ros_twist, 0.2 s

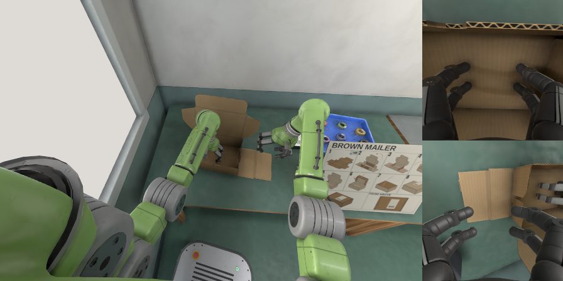R 553 -106 910, -2 30 -95, -5 95 30, 53, tips 18 -35 134, 18 34 134, -18 34 134, -18 -34 134. L 530 147 798, 2 0 -100, -5 100 0, 71, tips 19 44 146, 18 -43 146, -18 -44 147, -18 45 147. Base. Camera 99 20 1529, 57 16 -80, 26 -96 0

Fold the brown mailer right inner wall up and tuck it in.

right_twist: {linear: {x: 0.009, y: -0.063, z: -0.222}, angular: {x: -0.45, y: -0.05, z: -0.04}}
right_gripper: {position: 0.049}
right_thumb: {thumb_x: 0.000, thumb_y: 0.000, thumb_z: 0.000}
right_index: {index_x: 0.000, index_y: -0.010, index_z: -0.009}
right_middle: {middle_x: 0.000, middle_y: -0.010, middle_z: -0.009}
right_ring: {ring_x: 0.000, ring_y: 0.008, ring_z: -0.009}
left_twist: {linear: {x: 0.000, y: 0.000, z: 0.000}, angular: {x: 0.00, y: 0.00, z: 0.00}}
left_gripper: {position: 0.084}
left_thumb: {thumb_x: 0.000, thumb_y: 0.000, thumb_z: 0.000}
left_index: {index_x: 0.000, index_y: -0.006, index_z: 0.000}
left_middle: {middle_x: 0.000, middle_y: 0.000, middle_z: 0.000}
left_ring: {ring_x: 0.000, ring_y: -0.006, ring_z: 0.000}
cmd_vel: {linear: {x: 0.000, y: 0.000}, angular: {z: 0.00}}
